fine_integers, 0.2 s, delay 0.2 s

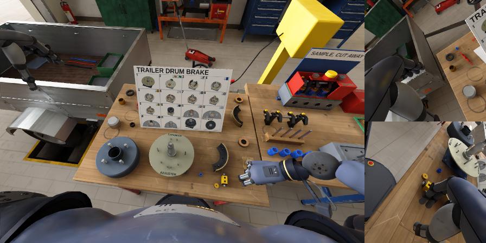R 235 -251 912, 0 0 -100, -1 100 0, 34, tips 15 22 124, 24 71 126, 7 71 125, -10 40 66, -21 39 59. L 429 424 1225, 0 0 -100, -100 0 0, 96, tips 15 12 123, 21 -106 124, 4 -106 125, -13 -107 122, -28 -104 102. Base. Head 4 56. Camera 121 5 1471, 56 4 -83, 7 -100 0
23476,-25124,91171,177,-31384,21,3356,1512,2245,12418,2375,7071,12564,652,7129,12525,-988,3984,6570,-2087,3927,5947,42938,42398,122523,22213,-22214,2,9600,1501,1197,12309,2111,-10564,12424,402,-10618,12530,-1256,-10691,12154,-2815,-10436,10222,0,0,0,723,9785

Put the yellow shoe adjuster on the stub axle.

24975,-21619,91438,-539,-31460,4,3421,1515,2249,12422,2380,7091,12567,678,7130,12543,-994,3988,6620,-2053,3928,5970,42968,42425,122503,22212,-22213,1,9600,1501,1196,12309,2111,-10564,12424,402,-10618,12530,-1256,-10691,12154,-2815,-10436,10223,-3,0,0,723,9785
